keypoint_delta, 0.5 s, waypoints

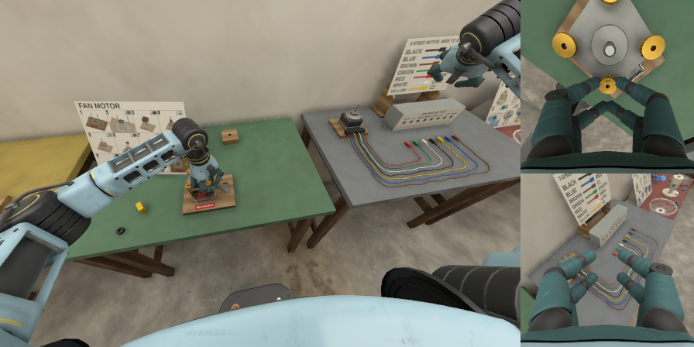R 518 206 491, 58 57 58, 71 0 -71, 28, tips 18 -22 131, 19 22 131, -19 22 131, -19 -23 131. L -174 506 336, 0 100 0, 56 0 83, 17, tips 19 17 129, 19 -16 130, -19 -5 125, -19 5 126. Base. Camera 1445, 0 79 61, 100 0 0

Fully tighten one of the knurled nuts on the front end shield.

R500500499504500497497500504t500500500i500500500m500500500r500501500 L501500499503499504497499495t500503500i500497500m500496500r500504500 B500500500
